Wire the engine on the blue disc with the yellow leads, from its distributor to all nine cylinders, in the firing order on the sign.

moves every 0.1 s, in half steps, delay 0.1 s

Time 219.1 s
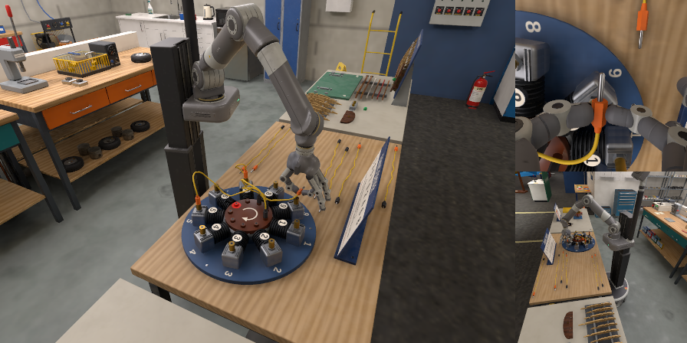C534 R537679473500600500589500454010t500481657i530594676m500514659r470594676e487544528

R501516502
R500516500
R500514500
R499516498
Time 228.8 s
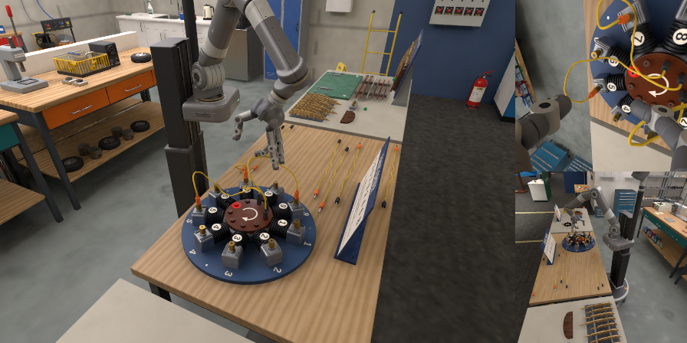C534 R487628483449586503578548460068t500453673i530625656m500545675r470625657e475519555

R496440533499506482500
R526476538496508461500
R548516532494508450500
R558546524495506447500
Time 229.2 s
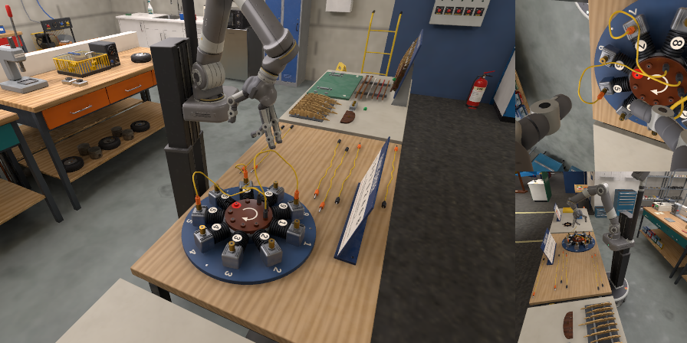C534 R488618490467594503585531456068t500453673i530625656m500545675r470625657e463512566

R556554516495504452500
R545544511496502461500
R525526507498502476500
hold
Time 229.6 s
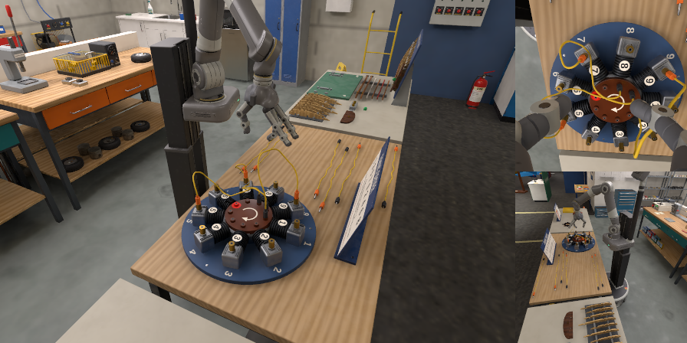C534 R500628494497600500589502454068t500453673i530625656m500545675r470625657e458511568

hold
hold
R500500500
B504500507
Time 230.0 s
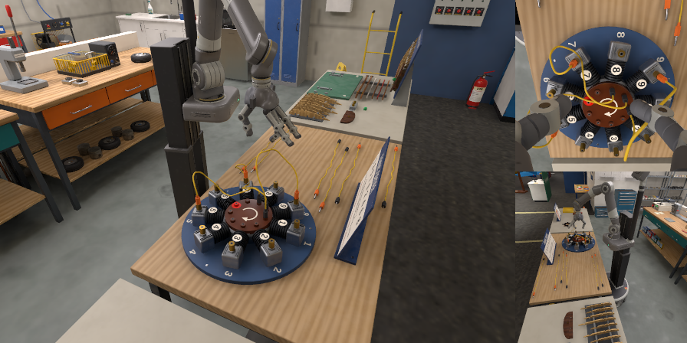C534 R500629494500600500588500453068t500453673i530625656m500545675r470625657e458510568

B511500521
B520501537
R506502503 B528501551
B534502561
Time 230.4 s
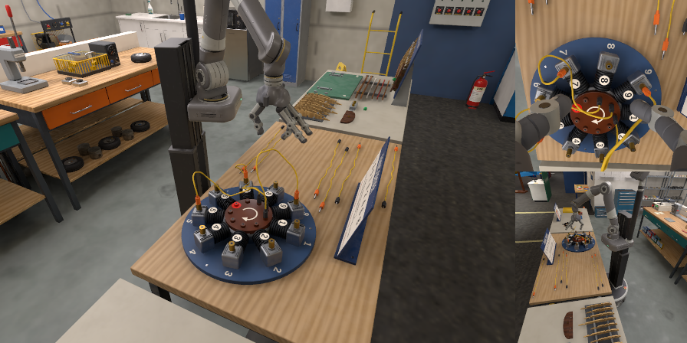C534 R518629501500600500593500463068t500453673i530625656m500545675r470625657e469510571

R503500501500498500500 B537502566
B537502566
B534502562
B529502553
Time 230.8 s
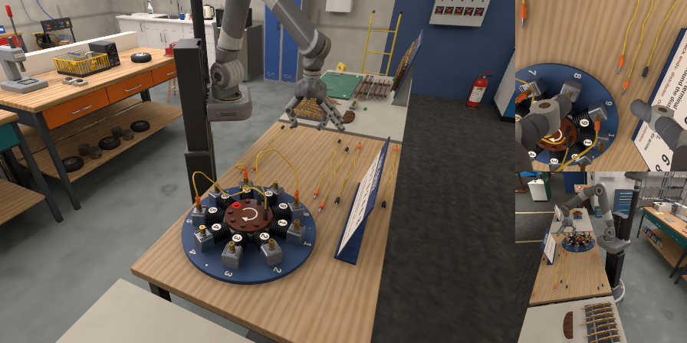C534 R551629520500600500599500483068t500453673i530625656m500545675r470625657e488511578

B522501539
B513501523
B505500507
R495498497 B503500490
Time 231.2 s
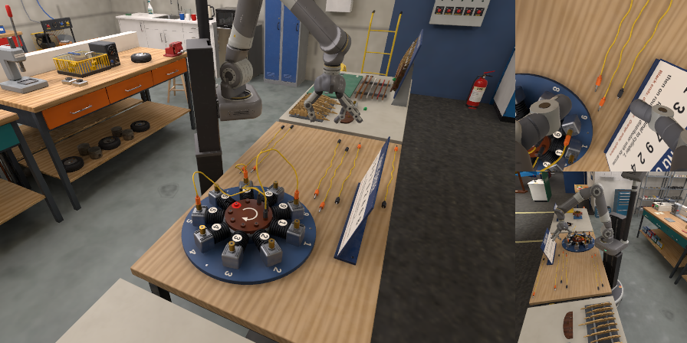C534 R563629529499600500600501491068t500453673i530625656m500545675r470625657e496511582

B507500474
R500500498500502500500 B511500459
B515500446
R500500498 B518499437
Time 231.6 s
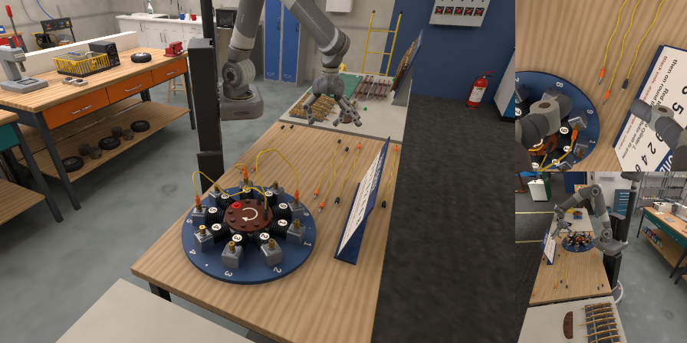C534 R559629518500600500598500479068t500453673i530625656m500545675r470625657e498510579

B519499431
B520499430
B520499432
B518499437
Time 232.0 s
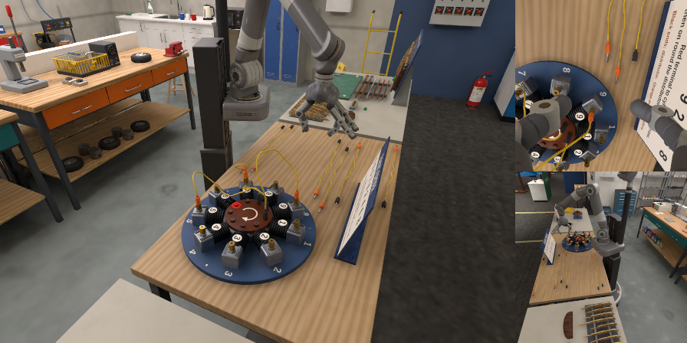C534 R550629499500600500591500459068t500453673i530625656m500545675r470625657e503510571

B515499446
B511500458
B507500473
B504500488
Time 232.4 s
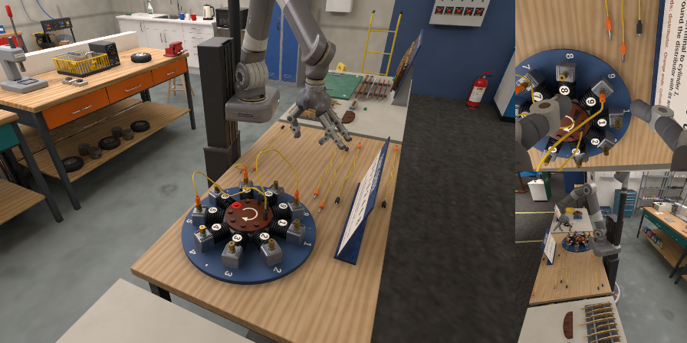C534 R541629489500600500585500447068t500453673i530625656m500545675r470625657e505511566

R501500502
hold
hold
hold
